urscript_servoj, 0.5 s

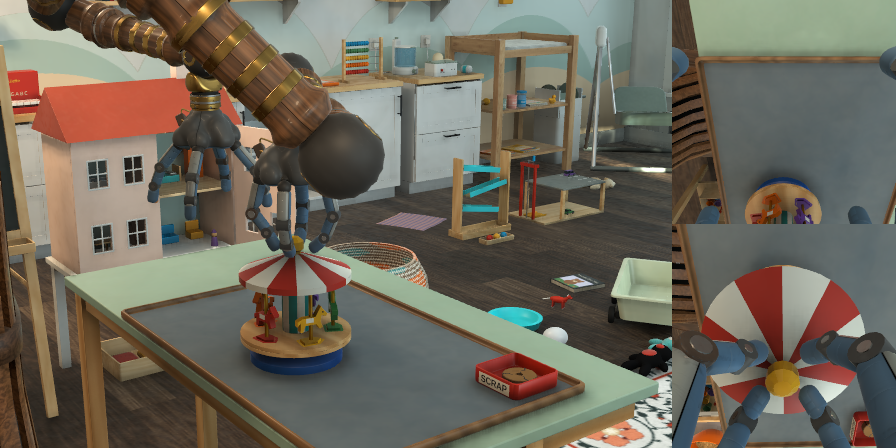R joints 37 47 -101 118 46 -102 117, 459 -3 220, 1 -1 -100, 81 -59 1, 49, tips 0 -34 179, 34 0 179, 0 35 179, -34 0 179. L joints 80 73 -123 135 54 -81 -62, 405 308 235, 0 0 -100, 57 82 0, 195, tips 0 117 175, 117 0 175, 0 -117 175, -117 0 175. Torso joints 524. Camera -140 -1477 679, 40 88 -26, 91 -42 -1
servoj([0.6475, 0.8141, -1.7662, 2.0642, 0.8044, -1.7817, 2.0408]) # right
rq_move(191) # right
set_thumb([0.000, -0.034, 0.179]) # right
set_index([0.034, 0.000, 0.179]) # right
set_middle([0.000, 0.035, 0.179]) # right
set_ring([-0.034, 0.000, 0.179]) # right
servoj([1.4008, 1.2678, -2.1419, 2.3528, 0.9459, -1.4158, -1.0890]) # left
rq_move(0) # left
set_thumb([0.000, 0.117, 0.175]) # left
set_index([0.117, 0.000, 0.175]) # left
set_middle([0.000, -0.117, 0.175]) # left
set_ring([-0.117, 0.000, 0.175]) # left
set_torso([0.524])

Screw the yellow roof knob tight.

servoj([0.5700, 1.0670, -1.8962, 2.0642, 0.9747, -1.5564, 1.1078]) # right
rq_move(192) # right
set_middle([0.000, 0.035, 0.178]) # right
set_ring([-0.035, 0.000, 0.178]) # right
servoj([1.4017, 1.2671, -2.1437, 2.3522, 0.9442, -1.4147, -1.0893]) # left
